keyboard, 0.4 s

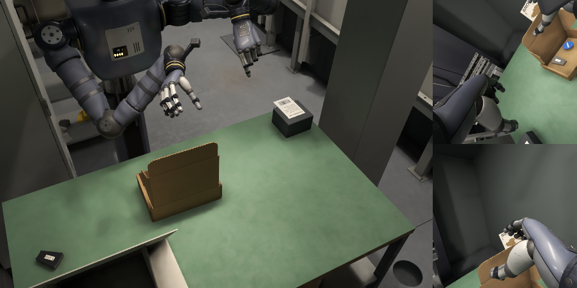R -84 780 913, 50 49 -71, -53 -47 -70, 83, tips 15 -2 124, 21 95 126, 4 96 126, -13 97 122, -27 94 107. L 92 768 1106, 21 98 3, -13 0 99, 45, tips 15 -5 125, 15 -88 125, 6 -43 74, -10 -40 66, -21 -39 60. Base. Camera 1150, 0 71 70, 100 0 0

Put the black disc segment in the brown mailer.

R> x4 thumb 0 -5 0 index -3 6 -1 middle 0 -29 -11 ring 0 -20 -4 little 2 -12 4 L> x1
